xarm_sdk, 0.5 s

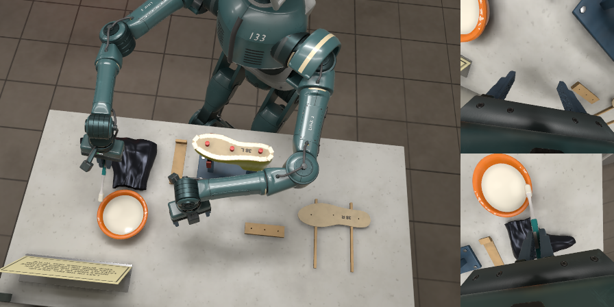R 630 -84 173, 21 -3 -98, 55 -83 14, 11. L 571 216 131, 6 7 -100, -87 50 -1, 85. Base. Camera 728 444 1346, -30 -21 -93, -66 75 4
right.set_servo_cartesian([630.1, -84.5, 172.6, 171.9, -8.9, 34.7])
right.set_gripper_position(89)
left.set_servo_cartesian([571.1, 215.8, 131.1, -179.3, 5.2, -120.0])
left.set_gripper_position(660)
base.move(0.0, 0.0, 0.0)

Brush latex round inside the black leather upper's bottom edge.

right.set_servo_cartesian([630.0, -84.6, 172.6, 172.0, -9.0, 34.7])
right.set_gripper_position(0)
left.set_servo_cartesian([571.0, 215.6, 131.2, -179.3, 5.2, -120.0])
base.move(-0.5, 0.0, -15.2)
